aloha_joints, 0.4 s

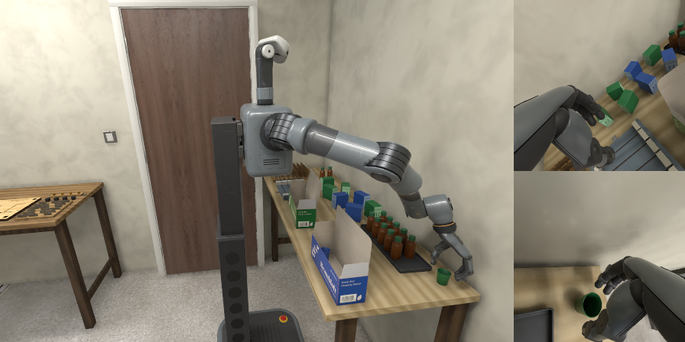R joints 64 56 -100 79 59 -57 98, 610 -347 915, -25 7 -96, 68 -70 -23, 56, tips 16 11 124, 27 83 125, 6 83 125, -16 83 121. L joints -46 38 49 142 72 -75 -8, 299 477 1148, 0 0 -100, -100 9 0, 46, tips 17 -15 123, 26 -78 125, 6 -77 124, -15 -78 121. Torso joints 834. Base. Camera -105 -1011 1535, 11 94 -32, 99 -12 -3
[-0.804, 0.656, 0.862, 2.484, 1.254, -1.312, -0.144, 0.47, 0.017, -0.015, 0.123, 0.026, -0.078, 0.125, 0.006, -0.077, 0.124, -0.015, -0.078, 0.121, 1.118, 0.975, -1.751, 1.376, 1.032, -0.987, 1.713, 0.58, 0.016, 0.011, 0.124, 0.027, 0.083, 0.125, 0.006, 0.083, 0.125, -0.016, 0.083, 0.121, 0.834, 0.000, 0.000, 0.000]

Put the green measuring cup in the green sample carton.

[-0.804, 0.656, 0.862, 2.484, 1.254, -1.312, -0.144, 0.47, 0.017, -0.015, 0.123, 0.026, -0.078, 0.125, 0.006, -0.077, 0.124, -0.015, -0.078, 0.121, 1.072, 0.920, -1.754, 1.294, 1.012, -0.945, 1.716, 0.23, 0.016, 0.027, 0.124, 0.025, 0.063, 0.125, 0.006, 0.063, 0.125, -0.014, 0.063, 0.121, 0.834, 0.000, 0.000, 0.000]
